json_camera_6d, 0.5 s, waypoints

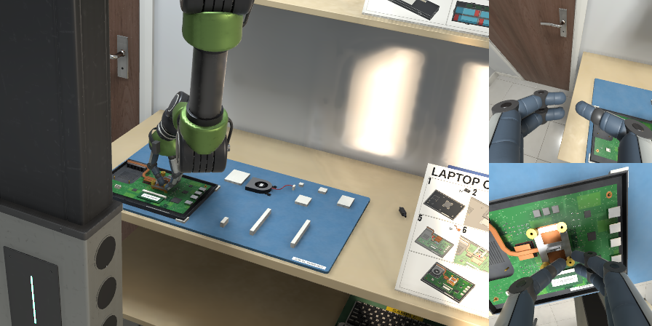R -210 51 1893, -2 90 44, 86 24 -45, 9, tips 0 -15 146, 12 10 146, -12 13 147. L -459 -254 1890, 11 27 96, 97 19 -17, 12, tips 0 15 129, 12 -14 130, -12 -14 131. Base. Camera 1854, 7 -88 -47
{"right": {"position": [-0.210, 0.051, 1.893], "rotation": [0.508, -0.375, 0.775, 0.861, 0.237, -0.450], "gripper": 0.009, "thumb": [0.000, -0.015, 0.146], "index": [0.012, 0.010, 0.146], "middle": [-0.012, 0.013, 0.147]}, "left": {"position": [-0.459, -0.254, 1.890], "rotation": [0.231, -0.942, 0.244, 0.967, 0.194, -0.168], "gripper": 0.012, "thumb": [0.000, 0.015, 0.129], "index": [0.012, -0.014, 0.130], "middle": [-0.012, -0.014, 0.131]}, "base": [0.000, 0.000, 0.000]}

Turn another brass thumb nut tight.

{"right": {"position": [-0.211, 0.051, 1.891], "rotation": [-0.647, -0.402, 0.648, 0.762, -0.304, 0.572], "gripper": 0.011, "thumb": [0.000, -0.015, 0.145], "index": [0.012, 0.013, 0.146], "middle": [-0.012, 0.014, 0.147]}, "left": {"position": [-0.459, -0.254, 1.890], "rotation": [0.231, -0.942, 0.244, 0.967, 0.194, -0.168], "gripper": 0.013, "thumb": [0.000, 0.015, 0.129], "index": [0.012, -0.014, 0.130], "middle": [-0.012, -0.014, 0.130]}, "base": [0.000, 0.000, 0.000]}
